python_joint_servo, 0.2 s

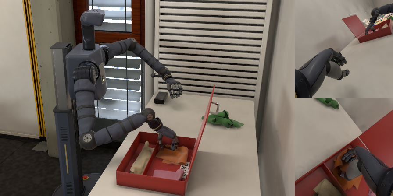R joints 7 40 -7 114 37 -74 11, 501 -304 833, 0 0 -100, 98 19 0, 38, tips 15 20 124, 21 73 125, 4 73 125, -12 74 122, -27 76 109. L joints 93 63 -126 91 15 36 68, 540 226 907, 16 -54 -83, -47 69 -55, 21, tips 15 -28 125, 21 -64 126, 4 -65 126, -13 -64 121, -28 -67 110. Torso joints 681. Base. Camera 482 -1882 1747, -5 92 -38, 100 6 0
right.servo_j([0.127, 0.701, -0.123, 1.991, 0.651, -1.292, 0.184])
right.gripper.move(0.038)
right.move_thumb(0.015, 0.020, 0.124)
right.move_index(0.021, 0.073, 0.125)
right.move_middle(0.004, 0.073, 0.125)
right.move_ring(-0.012, 0.074, 0.122)
right.move_little(-0.027, 0.076, 0.109)
left.servo_j([1.625, 1.105, -2.198, 1.596, 0.253, 0.620, 1.185])
left.gripper.move(0.021)
left.move_thumb(0.015, -0.028, 0.125)
left.move_index(0.021, -0.064, 0.126)
left.move_middle(0.004, -0.065, 0.126)
left.move_ring(-0.013, -0.064, 0.121)
left.move_little(-0.028, -0.067, 0.110)
torso.move(0.681)
base.move(0.000, 0.000, 0.000)

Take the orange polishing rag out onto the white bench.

right.servo_j([0.112, 0.704, -0.122, 1.982, 0.663, -1.261, 0.158])
right.move_thumb(0.015, 0.021, 0.124)
left.servo_j([1.626, 1.106, -2.198, 1.597, 0.253, 0.620, 1.185])
left.move_thumb(0.015, -0.029, 0.125)
